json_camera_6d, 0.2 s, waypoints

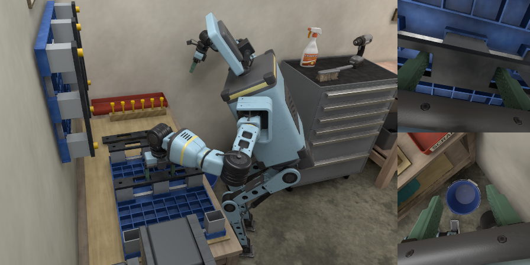R -40 -391 1913, -42 73 54, 11 -55 83, 61. L -157 181 1275, -5 83 56, 95 -13 28, 90. Base. Camera 974, 5 -83 -56
{"right": {"position": [-0.040, -0.391, 1.913], "rotation": [-0.901, -0.406, -0.153, 0.108, -0.550, 0.828], "gripper": 0.061}, "left": {"position": [-0.157, 0.181, 1.275], "rotation": [-0.310, -0.542, 0.781, 0.949, -0.133, 0.285], "gripper": 0.090}, "base": [0.000, 0.000, 0.000]}

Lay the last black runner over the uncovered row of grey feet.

{"right": {"position": [-0.040, -0.392, 1.913], "rotation": [-0.901, -0.407, -0.153, 0.108, -0.550, 0.828], "gripper": 0.061}, "left": {"position": [-0.156, 0.177, 1.274], "rotation": [-0.311, -0.542, 0.781, 0.949, -0.132, 0.286], "gripper": 0.090}, "base": [0.000, 0.000, 0.000]}
